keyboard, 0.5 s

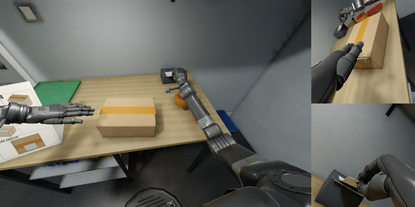R 133 439 692, -11 58 81, -8 -82 57, 0, tips 14 40 123, 23 50 125, 6 52 124, -10 41 61, -21 40 55. L -336 410 252, 9 99 6, -80 11 -59, 29, tips 56 -104 74, 27 -143 97, 5 -153 102, -17 -144 98, -40 -123 85. Base. Head -17 43. Camera 550, 1 72 69, 100 -2 0

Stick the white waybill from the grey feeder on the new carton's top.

R> d5 r62 s32 k1 thumb 1 6 -3 index 0 -3 -1 middle 0 -3 -2 ring 0 1 -1 little 0 1 -2 L> w1 x1
